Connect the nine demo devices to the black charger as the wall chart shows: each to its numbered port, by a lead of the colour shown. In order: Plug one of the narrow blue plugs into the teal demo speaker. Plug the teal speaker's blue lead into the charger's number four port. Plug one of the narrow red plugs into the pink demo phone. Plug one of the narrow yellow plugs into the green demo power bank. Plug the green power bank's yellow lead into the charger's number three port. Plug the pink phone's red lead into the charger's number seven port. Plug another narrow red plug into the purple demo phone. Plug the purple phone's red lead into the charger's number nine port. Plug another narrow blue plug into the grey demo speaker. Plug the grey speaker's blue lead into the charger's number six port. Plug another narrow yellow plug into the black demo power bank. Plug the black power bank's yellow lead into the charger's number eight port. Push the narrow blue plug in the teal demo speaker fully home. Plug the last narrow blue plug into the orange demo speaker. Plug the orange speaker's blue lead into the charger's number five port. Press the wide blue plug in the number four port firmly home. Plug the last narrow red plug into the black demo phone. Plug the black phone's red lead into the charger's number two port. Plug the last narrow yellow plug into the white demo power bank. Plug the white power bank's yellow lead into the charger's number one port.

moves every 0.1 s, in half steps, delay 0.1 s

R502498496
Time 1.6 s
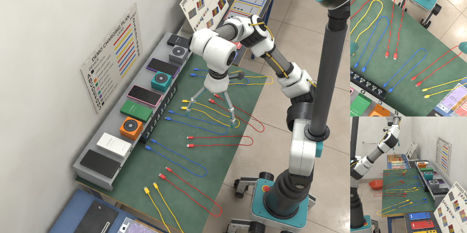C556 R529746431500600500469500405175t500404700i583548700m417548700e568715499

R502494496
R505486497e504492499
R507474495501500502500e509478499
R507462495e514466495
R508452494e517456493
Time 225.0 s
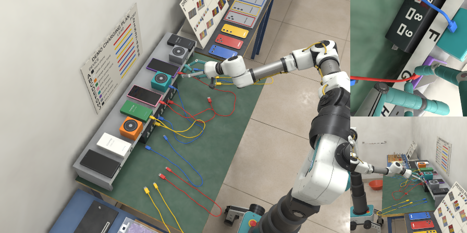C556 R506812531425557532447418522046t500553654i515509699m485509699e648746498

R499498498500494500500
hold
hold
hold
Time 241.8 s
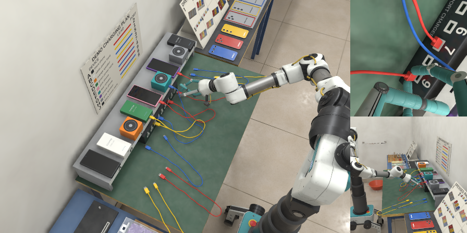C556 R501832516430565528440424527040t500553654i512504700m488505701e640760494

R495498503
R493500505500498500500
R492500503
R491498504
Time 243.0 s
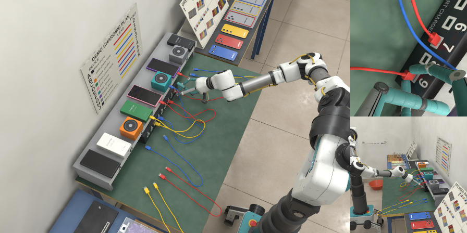C556 R499832518429566526440425526039t500553654i512501700m488502700e638760494

R504498495
hold
hold
hold
Ri507504500m493504500
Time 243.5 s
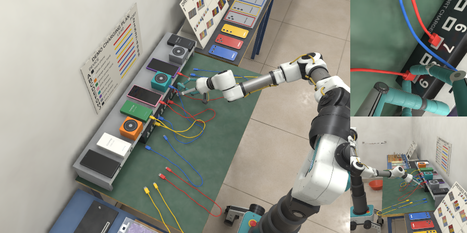C556 R499832518429566527440425526039t500553654i512502700m488503700e638760494

hold
Ri507504499m493504499
Ri503502500m497502500
Ri498502500m502501500
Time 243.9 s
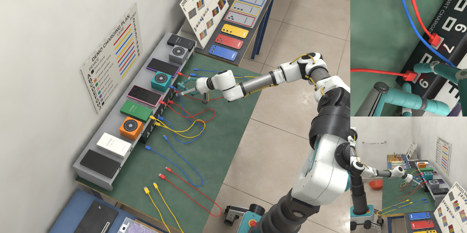C556 R499832518429566526440425526050t500553654i519506699m481507700e638760494

Rm503501500
Ri497501500m503501500
Ri499501500
Ri499501500
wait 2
R504498495502502503500
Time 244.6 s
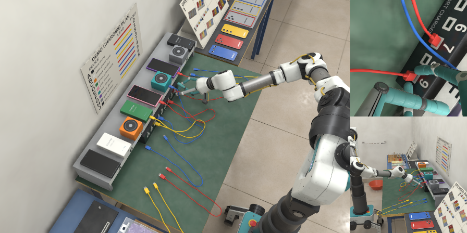C556 R499832518429566527440425527047t500553654i515509700m484508700e638760494

R507500493503504505500
R510502490505506507500
R512500492507506507500
R513502491507506507500
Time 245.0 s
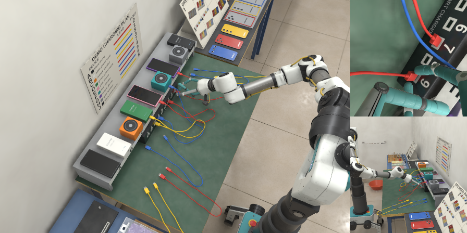C556 R500832517428563530443422526047t500553654i515509700m484508700e640763492

R512502492508506509500
R510504490506504508500
R509506492505504507500
R505504494
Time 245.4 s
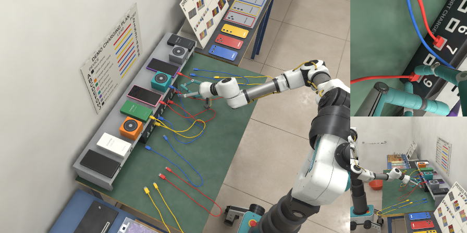C556 R502833516426558534447419525047t500553654i515509700m484508700e643767489

hold
hold
hold
Ri494496498m507497498
hold
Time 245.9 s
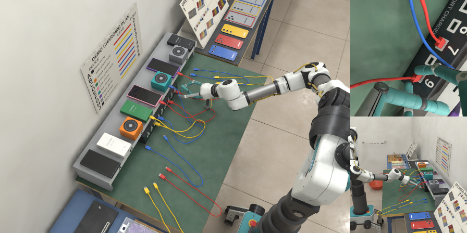C556 R502834516426558535448418525046t500553654i515509700m485508700e643768488

Ri494497498m506497498
Ri495498499m505497499
Rm506497499
hold
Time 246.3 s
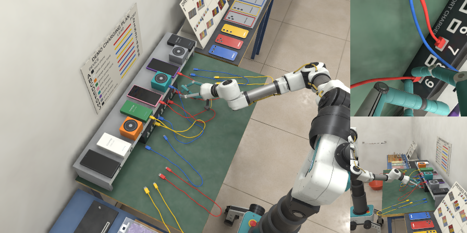C556 R502834516426558535448418525038t500553654i511505698m490505698e643768488

Ri495499499m505499498
hold
hold
R498494501i494499498
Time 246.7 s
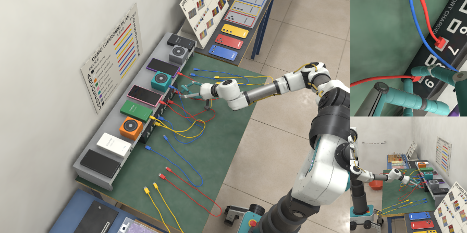C556 R502834516426558535448418525038t500553654i511505699m490504698e643768488

R495492503m505500499
R491490504e492494506
R488490503i495501499m505501499e489494505
R485488506m504503500e488498503
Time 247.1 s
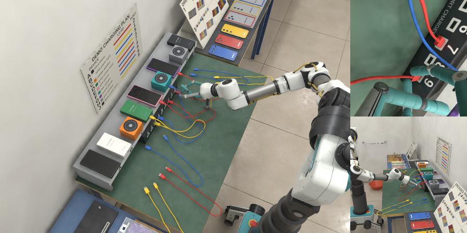C556 R502833517426558535448418525037t500553654i511502698m490502698e642768489

R483488507i496504500m503505500e488498503
R481488508501500502500e485500503
R480490506
R482492505
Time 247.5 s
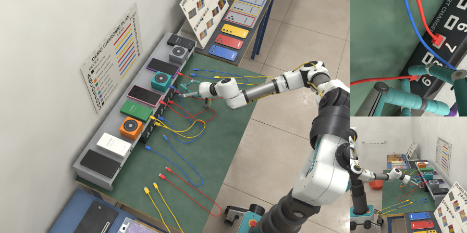C556 R500832518426558535448418525037t500553654i510500697m489500697e641767489

hold
hold
Rm502508502
Rm502509502
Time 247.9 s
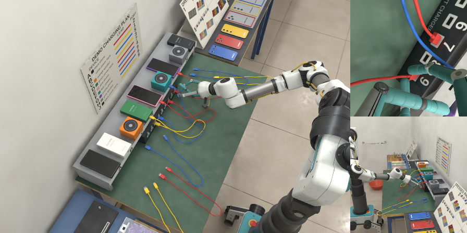C556 R500832518426558535448418525037t500553654i511498697m490499696e640768489

hold
R494494502
R499498498
R504500495
R510502493
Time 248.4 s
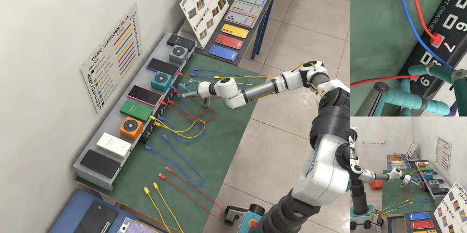C556 R500833517426558535448418525037t500553654i511501698m490502698e641768489

R510502493
Ri495501499m503503500
Ri495498498m504500499
Rm504498499
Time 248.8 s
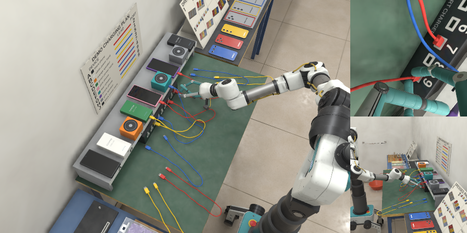C556 R501833517426557535448418525039t500553654i511505699m490506699e642768489

hold
Ri496499499
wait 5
Ri507504500m493504500
Ri506503499m494504499
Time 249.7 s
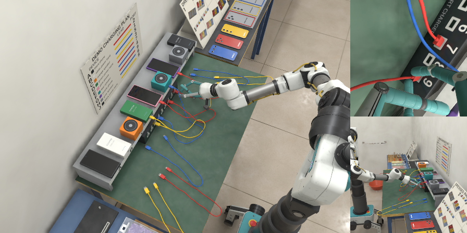C556 R501833517426557535448418525039t500553654i511505698m490506699e643768489

R502496496i507504499m493504499
Ri503503500m496502500
Ri501502501m498501501
hold
Ri499500501m501500501
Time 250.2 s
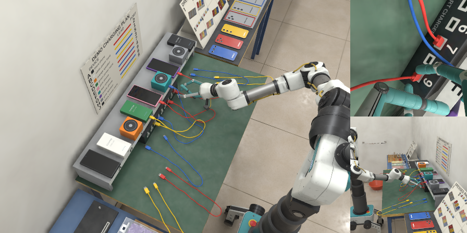C556 R502833517426557535448418525050t500553654i518510699m482510699e643768489

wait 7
R499496498
hold
hold
R501498497
hold
R504496495
R519484489
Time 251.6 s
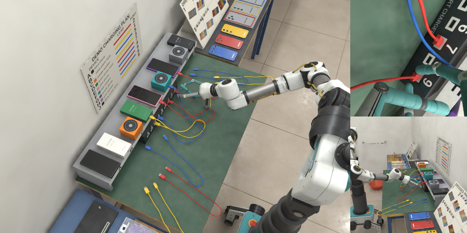C556 R501833517426557535448418525049t500553654i517510699m483510699e643768489

R538468481
R560452471
R576440465
R587436472e576406526
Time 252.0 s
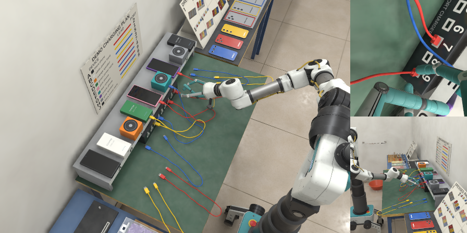C556 R508828514426557535448418525049t500553654i517510699m483510699e651761491

R591436488500496500500
R589450527501490502500
R579468562501484502500
R565486581501482502500
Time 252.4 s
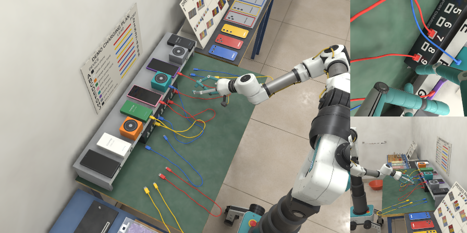C556 R524818514425557534448418523049t500553654i517510699m483510699e663741495

R552494583499482503500
R543500580498484501500
R545504588500484500500
R551504596500484500500e543582456
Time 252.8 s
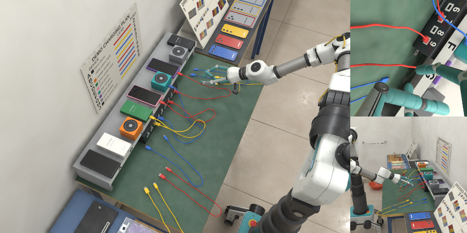C556 R533817528421556525447417518049t500553654i517510699m483510699e668735494

R559504607501484502500e537600451
R563504614501482502500e514600457
R546512614501482502500e478594474
R520522607501482502500
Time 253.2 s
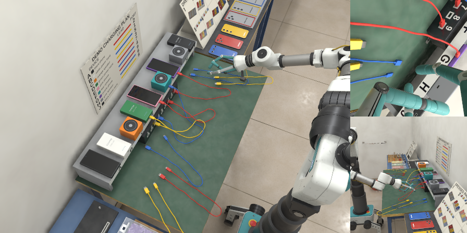C556 R542819547419555517446417512049t500553654i517510699m483510699e672750487

R479538580501486502500
R443546548
R430544519
R438534506
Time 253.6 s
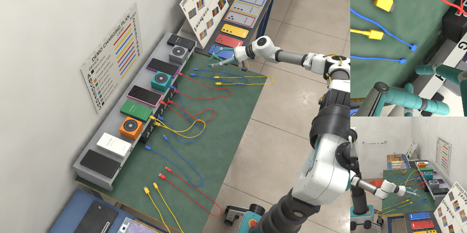C556 R539826560417554511446416507049t500553654i517510699m483510699e657762488

R461520500
hold
hold
R501496497
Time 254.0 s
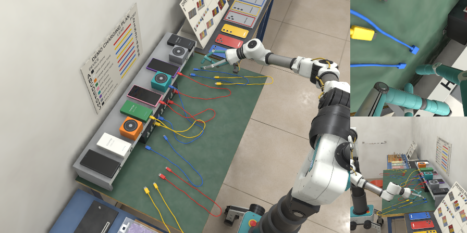C556 R532830561417554511446416507049t500553654i517510699m483510699e651765489

R501496497500500500500
hold
hold
R493514505
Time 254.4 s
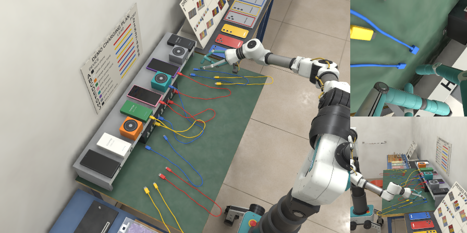C556 R532830561417554511446416507049t500553654i517510699m483510699e651765489

R485532513
R472542512
R467540508
R472532502
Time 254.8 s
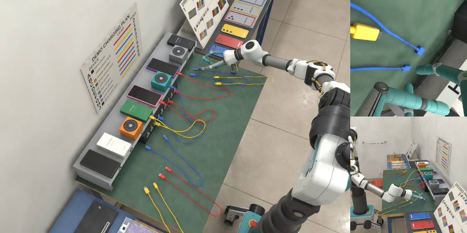C556 R529836563417554511446416507049t500553654i517510699m483510699e642770488

R482524498
R491512497
hold
hold
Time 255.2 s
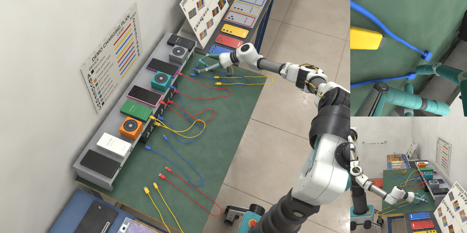C556 R525841563417554511446416507049t500553654i517510699m483510699e638772487

R502496496
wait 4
R503494498
hold
hold
R502496496
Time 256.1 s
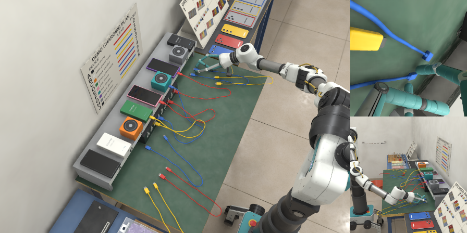C556 R525840564417554511446416507049t500553654i517510699m483510699e638772487

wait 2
Ri496498501m504497501
hold
Ri495497500m505497500
Ri494496499m507497499
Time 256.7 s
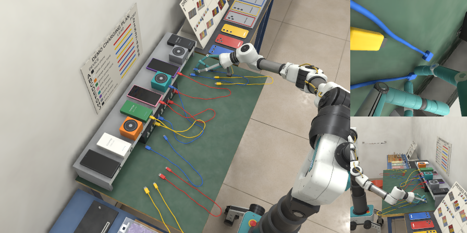C556 R525840564417554511446416507043t500553654i513508700m487507700e638772487

Ri494497499
Ri494497499m506496499
Ri494497500m507496499
Ri493497499m508496498
Ri492497498m509495497
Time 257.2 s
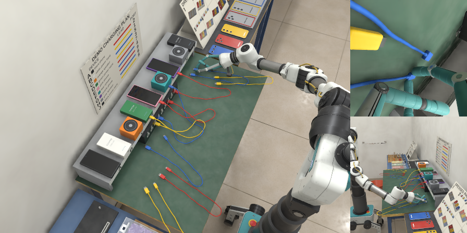C556 R526840564417554511446416507039t500553654i511506701m489506701e638772487

Ri489496496m510495496
Rm511496496
Ri489497496
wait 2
R502486496i498499499m507498498
R500474493500502500500
R494468477500504500500
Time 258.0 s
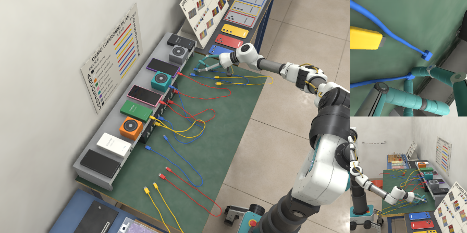C556 R526840563417554511446416507039t500553654i512505701m490505701e639771487

R488474457500508500500i495500499m504499499
R480484443500510500500m504500499
R479494441501512502500
R484504455
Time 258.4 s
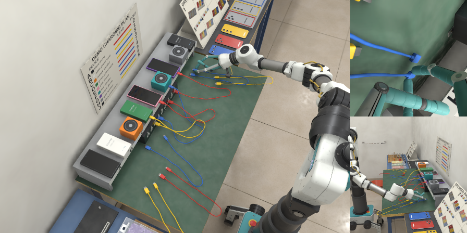C556 R523836557418555515446416510039t500553654i512505701m490504701e647769487

R494510473
R498508487
R500504493
R501498497500500500500
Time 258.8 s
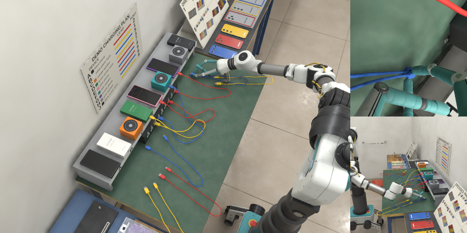C556 R522838553418554518447416511039t500553654i512505701m490505701e648770486

R501498497
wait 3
Ri503502500m497502500
Rm498501499
Rm498501499
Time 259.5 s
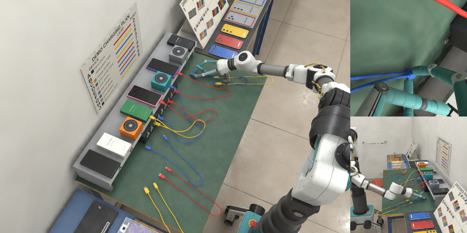C556 R522838553418554518447416511041t500553654i514507701m489506701e648770486

Rm497502500
Ri500501499m497502500
Ri500501499
hold
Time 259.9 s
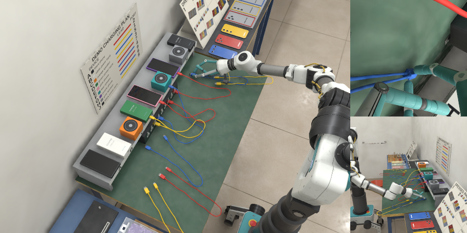C556 R521838553418554518447416511046t500553654i515508700m485508700e648770486

Rm499501500
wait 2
R502496496501498497500
R505494497499498496500
R506494498498496494500
R506494498498494494500
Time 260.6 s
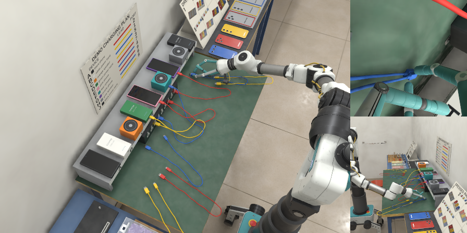C556 R522838553418555517446417511046t500553654i515508700m485509700e648768487

R506496498500494493500
R503494498500494493500
R506494498500494493500
R506496498498494494500
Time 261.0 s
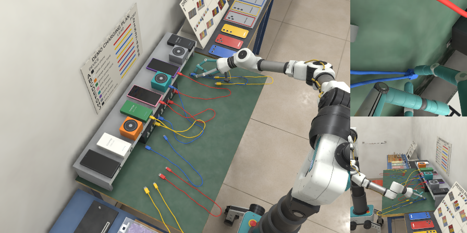C556 R523838553420559514442419509046t500553654i515508700m485509700e647766489

R508498497498496494500
R507500495
R507500495
hold
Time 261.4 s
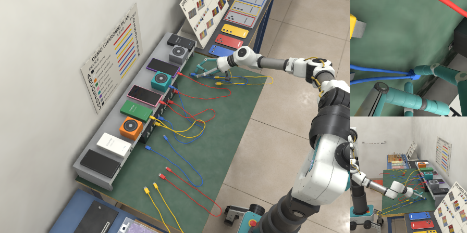C556 R524839553422561511439421509046t500553654i515508700m485509700e647764490

hold
hold
Ri493496498m507496498
hold
Ri493496498m506496498
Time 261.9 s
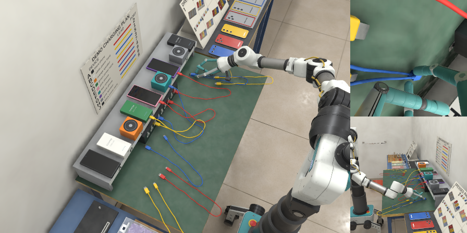C556 R524839553422561511439421509038t500553654i510505698m490506698e647764490

Ri494497498m505497498
Ri494497499m505497499
Ri493497498m506498499
Ri492498497
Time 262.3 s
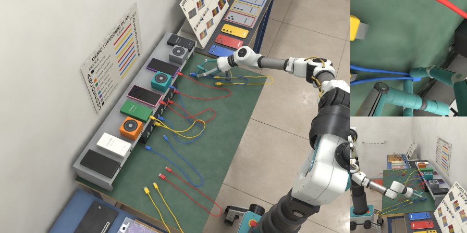C556 R524839553422561511439421509035t500553654i508503698m491504698e647764490

Ri491499497m509499497
Ri491500497m509500497
Ri490501497m510501497
Rm510500497
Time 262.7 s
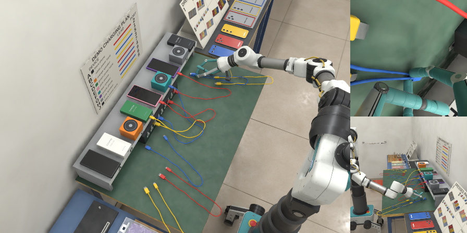C556 R524839553422561511439421509036t500553654i508504698m491505699e647764490

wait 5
R499496496
hold
hold
R501496497
